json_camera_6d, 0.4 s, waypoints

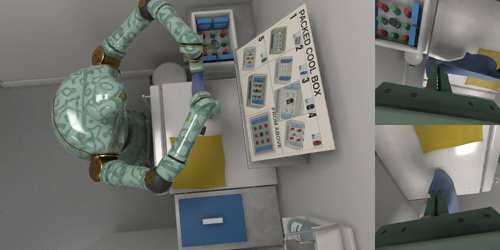R 80 -60 1073, 13 2 99, -99 11 13, 3. L 47 -234 1083, 16 18 97, 9 98 -20, 4. Base. Camera 1277, 0 -21 -98
{"right": {"position": [0.080, -0.060, 1.073], "rotation": [0.107, 0.994, -0.035, -0.985, 0.111, 0.131], "gripper": 0.003}, "left": {"position": [0.047, -0.234, 1.083], "rotation": [0.983, -0.115, -0.144, 0.085, 0.977, -0.196], "gripper": 0.004}, "base": [0.000, 0.000, 0.000]}

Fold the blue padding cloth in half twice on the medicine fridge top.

{"right": {"position": [0.080, -0.060, 1.073], "rotation": [0.108, 0.994, -0.035, -0.985, 0.111, 0.133], "gripper": 0.000}, "left": {"position": [0.047, -0.234, 1.083], "rotation": [0.983, -0.115, -0.145, 0.086, 0.977, -0.195], "gripper": 0.000}, "base": [0.000, 0.000, 0.000]}
